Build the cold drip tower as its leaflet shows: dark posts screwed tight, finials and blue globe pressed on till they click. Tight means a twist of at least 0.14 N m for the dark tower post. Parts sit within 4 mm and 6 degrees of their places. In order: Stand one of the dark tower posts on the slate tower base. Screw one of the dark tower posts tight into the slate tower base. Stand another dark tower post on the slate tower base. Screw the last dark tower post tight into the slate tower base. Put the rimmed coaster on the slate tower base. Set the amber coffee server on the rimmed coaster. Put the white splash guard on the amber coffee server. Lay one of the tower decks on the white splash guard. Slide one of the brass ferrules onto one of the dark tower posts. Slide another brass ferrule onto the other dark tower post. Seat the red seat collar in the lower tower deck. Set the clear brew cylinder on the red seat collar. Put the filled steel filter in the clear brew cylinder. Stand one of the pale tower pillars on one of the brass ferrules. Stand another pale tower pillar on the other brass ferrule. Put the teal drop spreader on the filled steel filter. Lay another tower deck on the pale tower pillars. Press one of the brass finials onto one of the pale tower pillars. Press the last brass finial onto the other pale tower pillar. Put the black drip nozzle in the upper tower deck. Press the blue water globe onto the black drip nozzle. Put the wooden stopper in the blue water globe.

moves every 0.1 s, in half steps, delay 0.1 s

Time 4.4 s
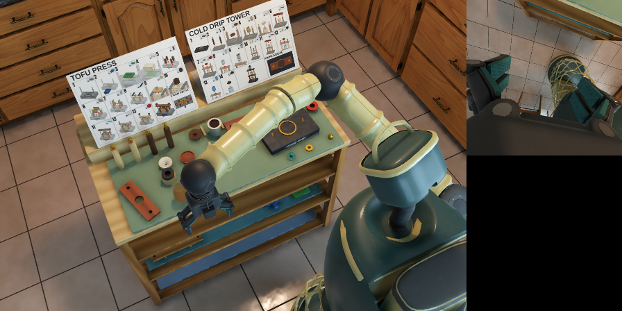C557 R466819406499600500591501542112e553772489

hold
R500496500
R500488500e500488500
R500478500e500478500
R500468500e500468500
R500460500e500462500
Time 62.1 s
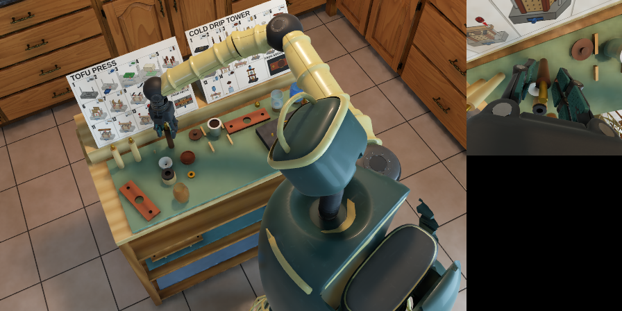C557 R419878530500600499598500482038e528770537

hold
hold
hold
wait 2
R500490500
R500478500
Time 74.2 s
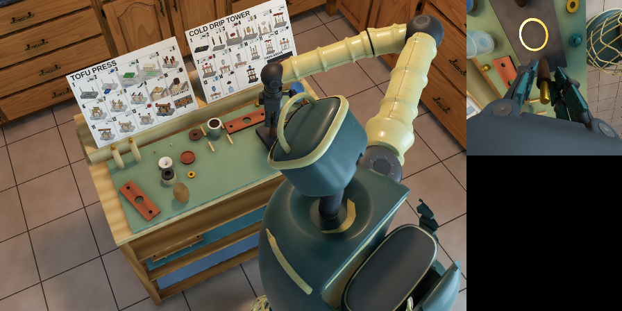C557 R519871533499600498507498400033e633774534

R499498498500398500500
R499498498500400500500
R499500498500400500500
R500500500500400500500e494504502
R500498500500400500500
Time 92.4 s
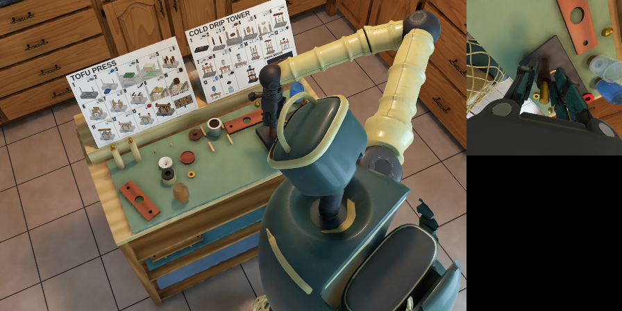C557 R519871533502600501540499592027e631772535

hold
R498500501500516500500
R499500498500554500500
R499500498500586500500e502506499
R499500498500596500500
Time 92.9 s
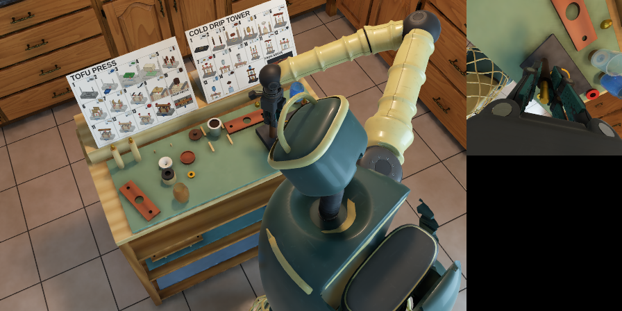C557 R519871533502600500564499577020e631772535

R499500498500596500500
R499500498499596498500
R499500498499598498500e500504500
R499500498499598498500
R499500498499598498500
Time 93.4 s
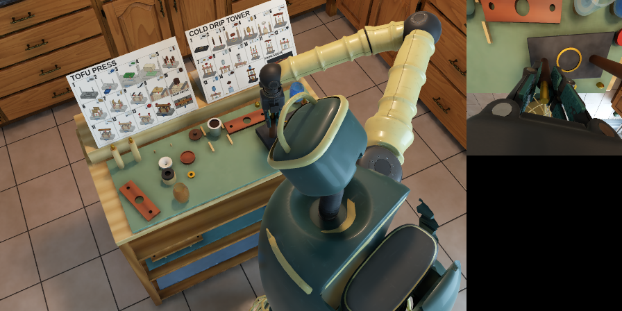C557 R519872533501600499600499494020e632773534

R499500498499596498500e502506499
R499500498499596498500
R499500498499596498500
R499500498499596498500
R497500499499600498500
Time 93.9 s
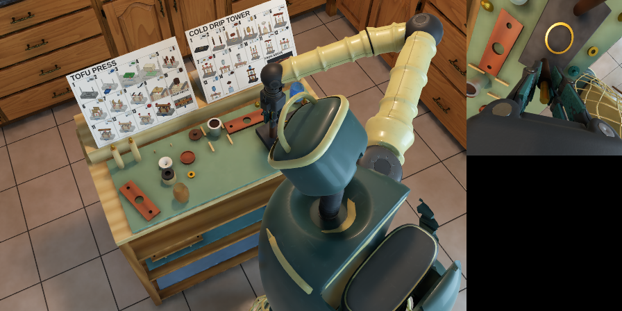C557 R519872533500600498556499417021e633773534

R497500499499584498500e506508500
R497500499498546501500
hold
hold
R497500499500502500512
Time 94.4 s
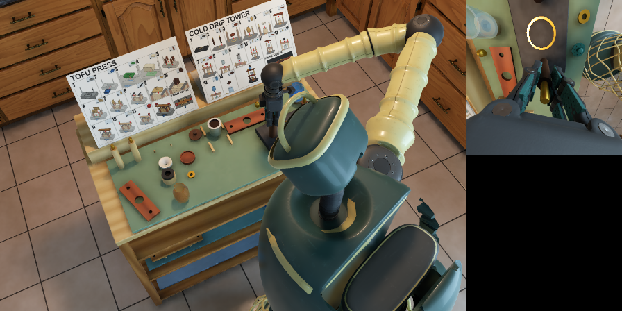C557 R519872533499600498512499401020e633775534

hold
hold
R499498498
hold
R499486498
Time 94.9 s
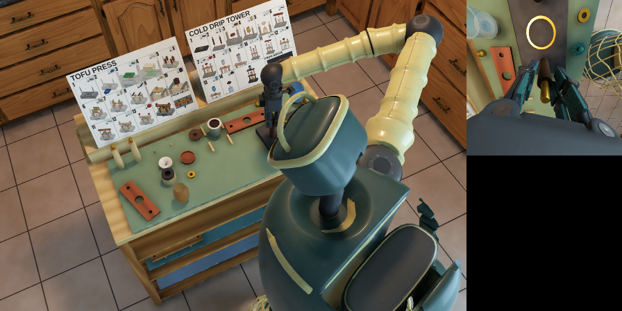C557 R519872533499600498511499401033e633775534

R497468499500500500503
R488442496500496500500
R475420494500492500503
R468424493499490498500
R466444493499488498507
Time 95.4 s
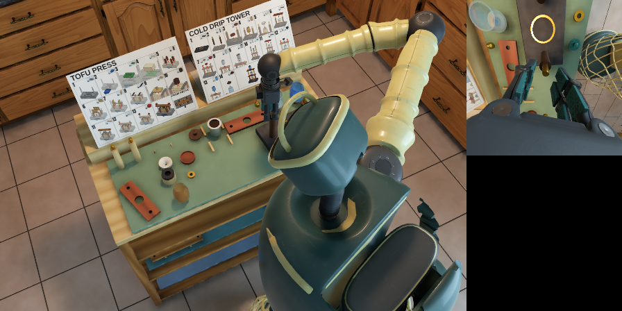C557 R515856532499600498516498401038e632770534

R452476492500482500500
R433506486500476500507
R417528481500474500500
R408538480500474500508
R405540479503472501500
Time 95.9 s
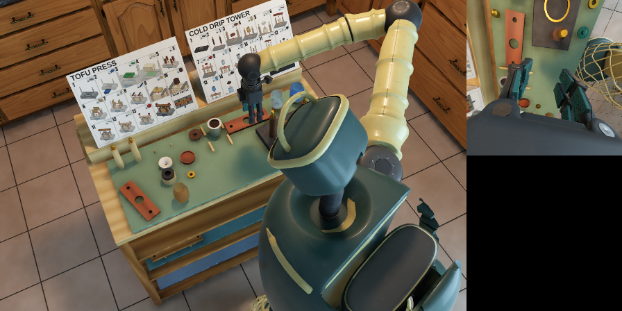C557 R496858528500600498537498407061e609763541

R403540479503470501508e384504525
R403542479501470502500e388508519
R403542479501470502508e390510514
R403540479501468502500
R401540478501468502500
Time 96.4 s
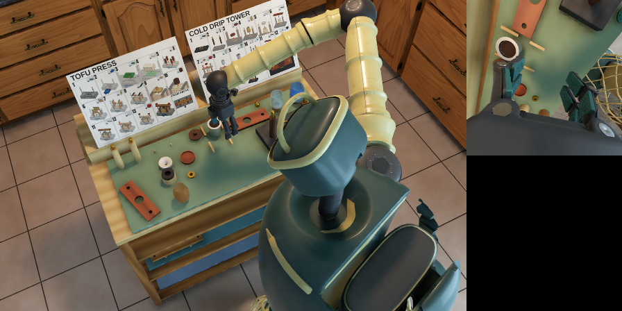C557 R469869522501600499562499422077e577765546

R403540479501470502500
R405540479501470502500
R405540479501470504500
R408540482501470504500
R429542485501476502500
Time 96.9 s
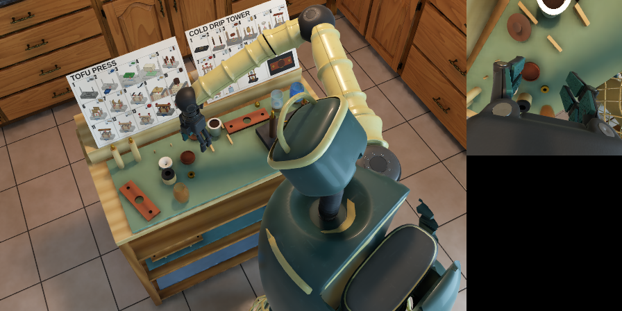C557 R443881516501600499582499443077e547770543

R456542490501486502500
R479536495501494502500e475528496
R492524501501498502500e494522500
R497516499
R498508501
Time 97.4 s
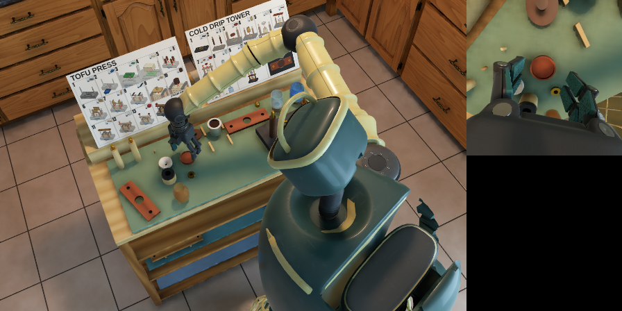C557 R436889514500600499586499449077e540777542

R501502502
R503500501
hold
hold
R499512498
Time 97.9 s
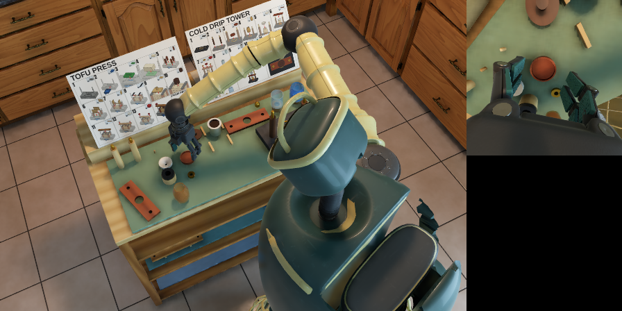C557 R436890515500600499586500449077e540777542

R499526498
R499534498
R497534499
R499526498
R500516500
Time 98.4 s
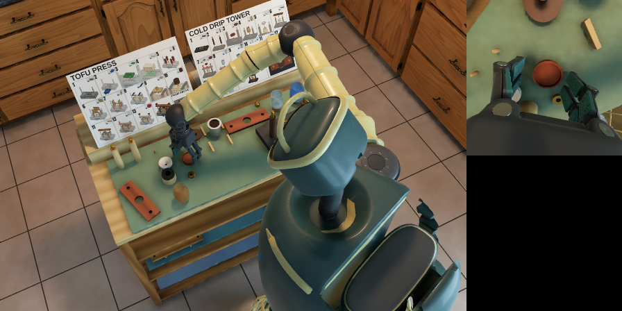C557 R436897514500600499586500449077e537781541

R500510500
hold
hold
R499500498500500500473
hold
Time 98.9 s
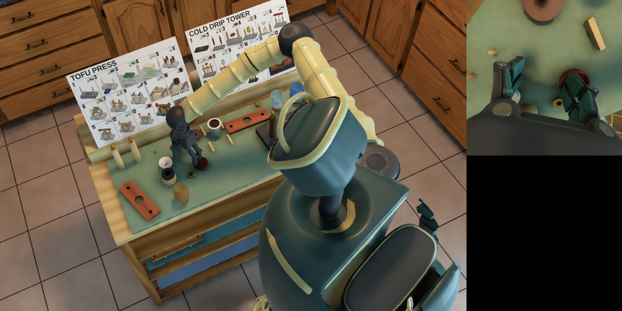C557 R436899514500600499586499449076e537782541

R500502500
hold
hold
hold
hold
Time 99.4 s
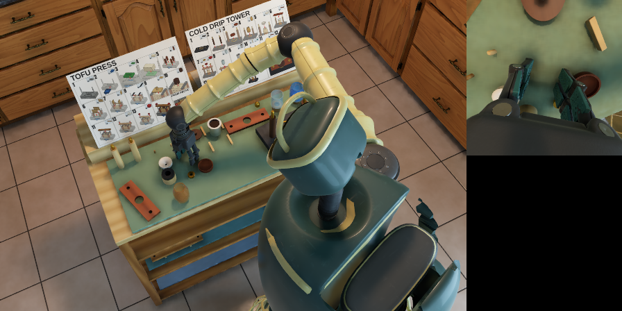C557 R436899515500600499586499449050e537782541

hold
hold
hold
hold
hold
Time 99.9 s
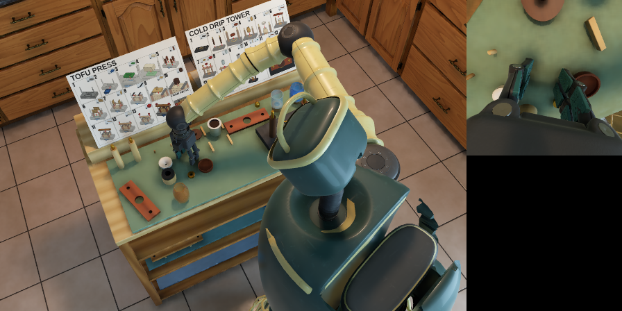C557 R436899515500600499586500449050e537782541

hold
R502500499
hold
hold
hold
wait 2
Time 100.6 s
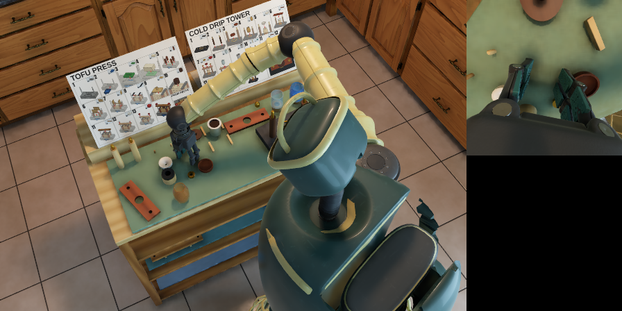C557 R436899515500600499586500449050e537782541

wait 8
R499482498
R503464497500498500507
R513454493500494500500
R526454484500490500526
R551460469500486500500
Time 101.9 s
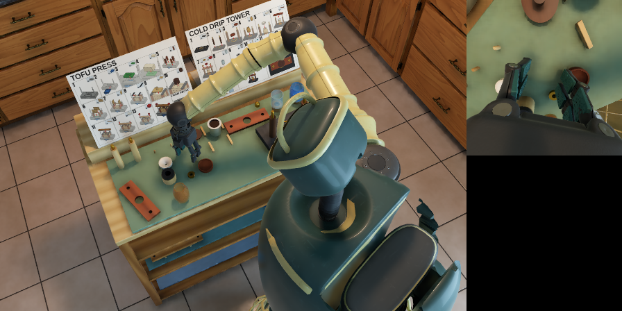C557 R438891513500600500588500452061e540778542

R568470459500482500500
R563486463500484500500e543488508
R547500472499486498500e534500507
R526514482
R510518492
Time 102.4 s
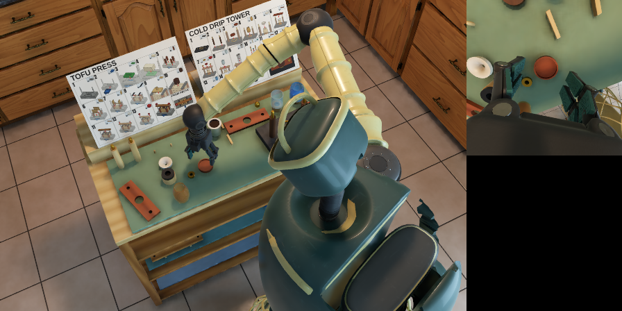C557 R454887504500600500594500465076e552773544

R502514499
R500508500500500500500
hold
hold
hold
R499512498
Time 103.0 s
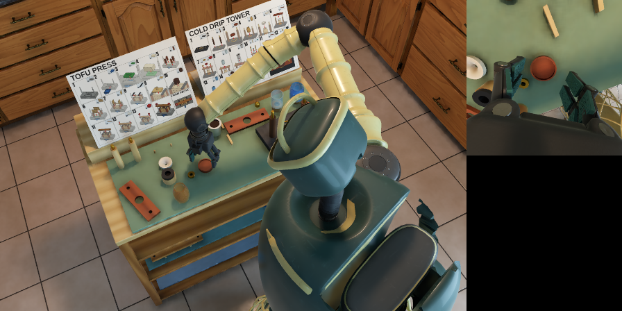C557 R454890504500600500594500465076e551774544

R497526499
R498534501
R500534500
R499526498
R497516499
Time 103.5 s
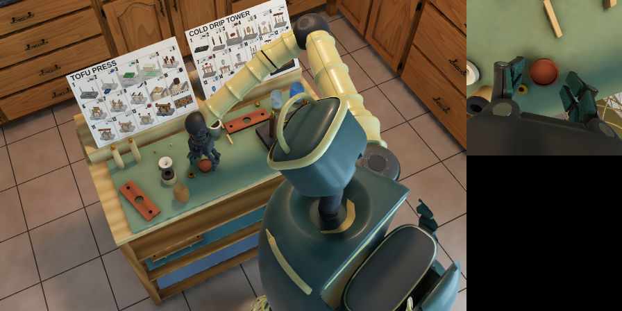C557 R454896504500600500594499465076e549778544

R499510498
hold
R500502500
R500500500500500500474
hold
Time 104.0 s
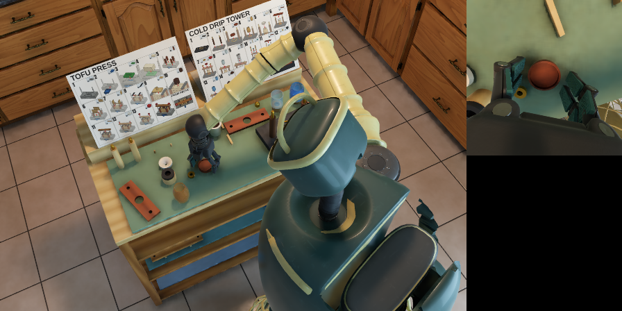C557 R454899504500600500594500465076e548779544

hold
hold
hold
R500500500500500500493
R500500500500500500504
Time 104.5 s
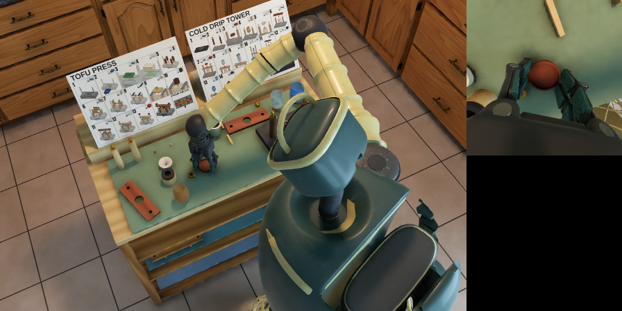C557 R454899504500600500594500465055e548779544

hold
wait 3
R500482500
R503462501
R512438504
R522420509e546460505
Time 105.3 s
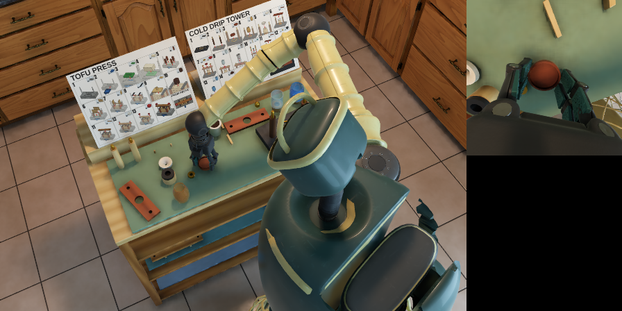C557 R455891505500600500594500465055e552774544

R535420515500498500500e561464506
R545430520
R556438525499498498500
R565438528
R573438531499498498500
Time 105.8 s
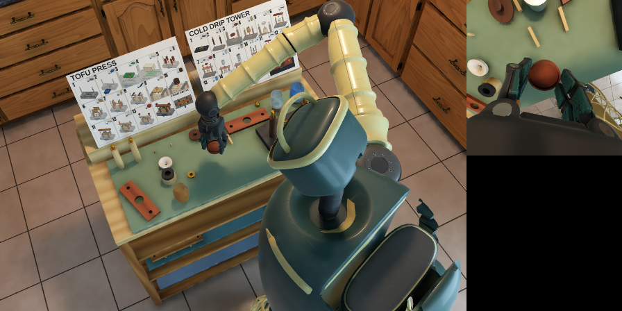C557 R468872511499600500594501466055e572764546

R578438534
R582440534499498498500
R583440536e611492484
R581440537501498497500e608502480
R581442537501496497500e608502476
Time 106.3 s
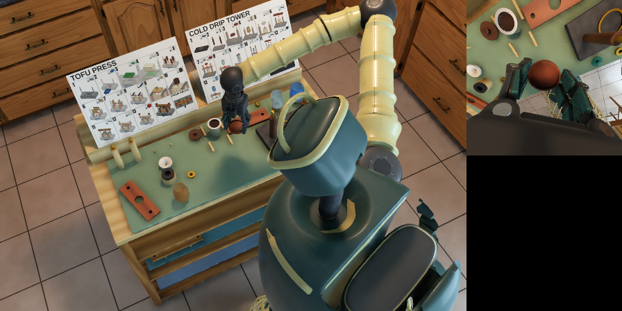C557 R490855521499600500595501468055e603761542

R578454534
R573468531499498498500
R576484534499498498500
R581496537
R580500535501498497500
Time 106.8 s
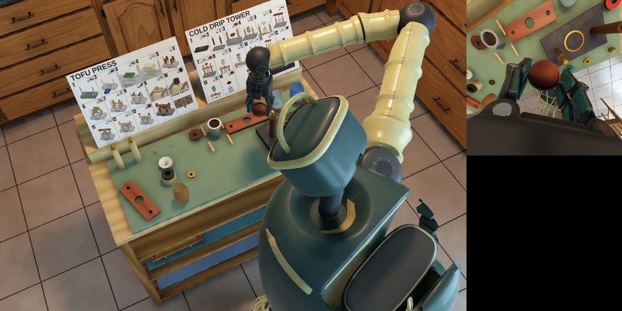C557 R512847531500600499595500470055e630766534

R573500531
R563508528499498498500
R558514526500498500500
R550522520502498499500
R540528516
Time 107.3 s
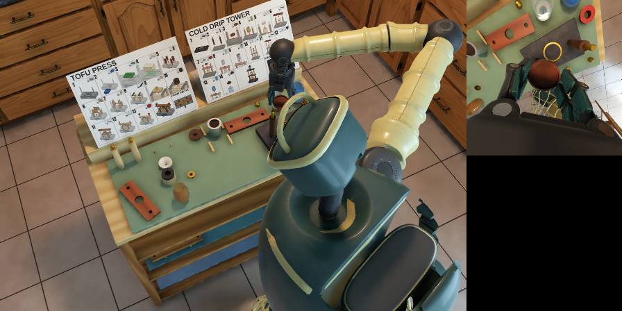C557 R530850539500600500596500472055e648775526

R526546512
R517566507
R510570505
R505566502
R502562499
